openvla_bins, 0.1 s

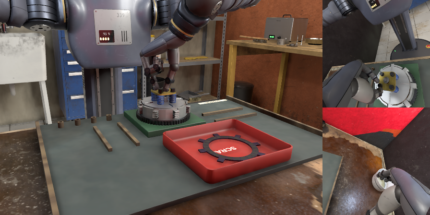R -341 -190 469, -1 95 31, 1 31 -95, 96, tips 15 -12 123, 21 106 124, 4 106 125, -13 107 122, -28 104 102. L -1 -54 664, -1 95 31, 88 16 -46, 5, tips 16 -33 124, 16 -60 126, 7 -45 63, -10 -42 57, -22 -41 51. Camera 268, 2 -95 -31

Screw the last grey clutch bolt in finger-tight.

128 128 128 128 128 128 255 128 128 128 128 128 128 128 128 128 128 128 128 128 128 128 128 128 128 129 87 115 15 128 128 128 128 128 128 128 129 131 128 128 130 128 129 129
